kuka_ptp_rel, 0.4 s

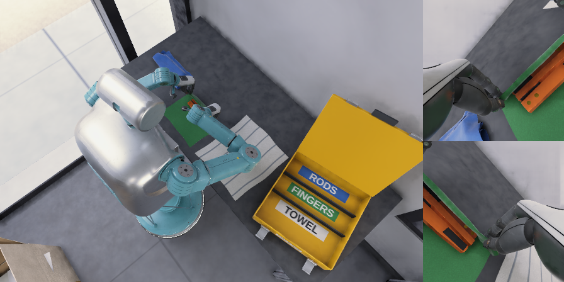R joints 70 21 -85 123 26 -102 91, 424 -30 57, -1 0 -100, 100 0 -1, 0, tips 15 41 125, 22 50 126, 5 49 125. L joints 26 28 -27 131 20 -94 29, 447 166 58, 0 1 -100, -98 22 0, 0, tips 15 -38 124, 22 -50 125, 3 -46 125. Torso joints 264. Base. Camera -9 -535 1339, 24 30 -92, 71 -70 -4

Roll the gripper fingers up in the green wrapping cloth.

R: PTP_REL {A1 -0.59, A2 -0.35, A3 -0.41, A4 1.45, A5 -0.60, A6 -1.50, A7 0.97}
L: PTP_REL {A1 -1.55, A2 0.73, A3 0.21, A4 2.00, A5 -0.30, A6 -0.30, A7 0.55}
